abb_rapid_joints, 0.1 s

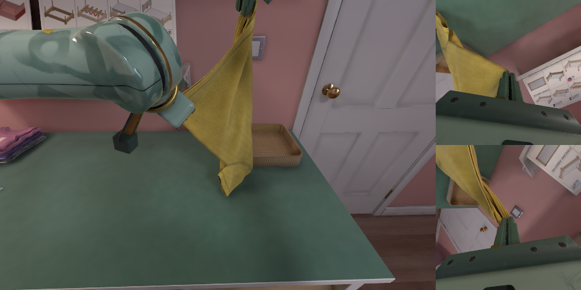R joints 153 14 -102 82 -120 92 -94, 596 -47 496, 83 -2 -56, 41 71 58, 3. L joints 126 29 -90 119 99 -118 89, 551 103 321, 81 10 -57, 31 76 57, 3. Torso joints 249. Base. Head 0 36. Camera 192 0 479, 81 0 -58, 0 -100 0
T_ROB_R: MoveAbsJ [153.0,14.3,-102.4,81.6,-120.4,91.9,-94.2], vmax, fine, tool0;
T_ROB_R: g_MoveTo 2.5;
T_ROB_L: MoveAbsJ [126.2,29.5,-89.7,118.9,99.2,-117.7,88.7], vmax, fine, tool0;
T_ROB_L: g_MoveTo 2.6;
Set_torso [249.0];
Set_base [0.0,0.0,0.0];
Set_head [-0.1,35.6];

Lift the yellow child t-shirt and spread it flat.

T_ROB_R: MoveAbsJ [152.1,16.5,-101.4,84.1,-121.9,91.7,-86.2], vmax, fine, tool0;
T_ROB_R: g_MoveTo 1.4;
T_ROB_L: MoveAbsJ [126.8,33.1,-87.1,118.6,99.9,-117.6,76.2], vmax, fine, tool0;
T_ROB_L: g_MoveTo 1.9;
Set_head [-0.1,35.7];
